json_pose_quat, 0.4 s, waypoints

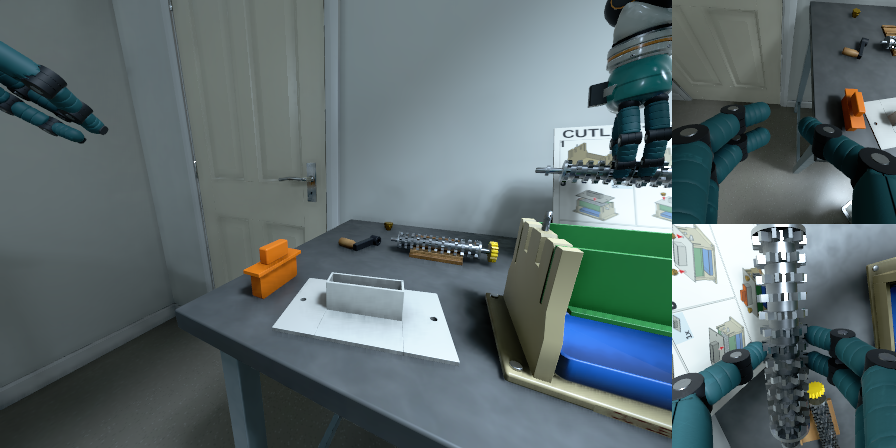R 523 -476 183, -10 -10 -99, -73 68 0, 30, tips 0 -22 145, 12 24 147, -12 24 146. L 499 274 237, 67 -38 -64, -50 -87 -1, 22, tips 0 20 146, 12 -19 147, -12 -19 147. Base. Head -4 15. Camera 198 -7 187, 97 -6 -25, -6 -100 0
{"right": {"position": [0.523, -0.476, 0.183], "rotation": [0.064, 0.397, -0.915, 0.025], "gripper": 0.030, "thumb": [0.000, -0.022, 0.145], "index": [0.012, 0.024, 0.147], "middle": [-0.012, 0.024, 0.146]}, "left": {"position": [0.499, 0.274, 0.237], "rotation": [0.106, 0.875, -0.233, 0.410], "gripper": 0.022, "thumb": [0.000, 0.020, 0.146], "index": [0.012, -0.019, 0.147], "middle": [-0.012, -0.019, 0.147]}, "base": [0.000, 0.000, 0.000], "head": [-0.062, 0.255]}

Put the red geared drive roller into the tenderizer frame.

{"right": {"position": [0.526, -0.474, 0.184], "rotation": [0.069, 0.393, -0.916, 0.026], "gripper": 0.015, "thumb": [0.000, 0.014, 0.126], "index": [0.012, -0.008, 0.132], "middle": [-0.012, -0.008, 0.132]}, "left": {"position": [0.502, 0.276, 0.236], "rotation": [0.107, 0.874, -0.234, 0.412], "index": [0.012, -0.020, 0.147]}, "base": [-0.003, -0.001, -0.012]}
